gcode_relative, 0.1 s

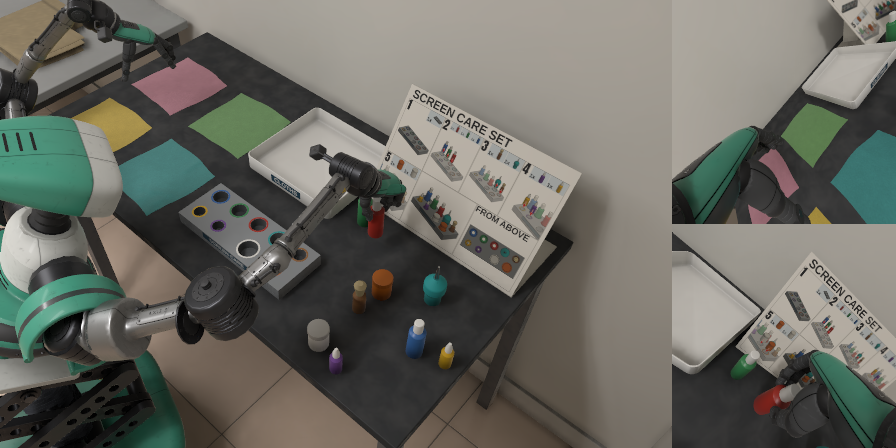R 752 -215 132, 0 -2 -100, 95 32 0, 27, tips 15 25 124, 24 67 125, 6 68 125, -10 43 56, -22 42 51. L 469 382 215, 0 0 -100, -100 0 0, 96, tips 15 12 123, 21 -106 124, 4 -106 125, -13 -107 122, -28 -104 102. Base. Camera 219 -967 1124, 33 57 -75, 87 -49 1

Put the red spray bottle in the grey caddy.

T1 G91 G1 X-10.8 Y8.6 Z2.6 A0.0 B0.0 C0.0 S12.5
